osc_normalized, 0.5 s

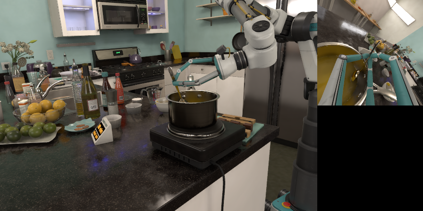R 712 -127 226, 75 -59 -30, -54 -81 25, 0, tips 0 -8 198, 3 2 198, -3 2 199. Base. Camera 1134 529 371, -45 -85 -28, -87 48 -5

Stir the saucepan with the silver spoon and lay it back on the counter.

[0.088, 0.144, 0.009, 0.162, -0.133, 0.015, 0.53, 0.000, 0.000, 0.000, 0.000, 0.000, 0.000, 0.000, 0.000, 0.000, 0.000, 0.000, 0.000]
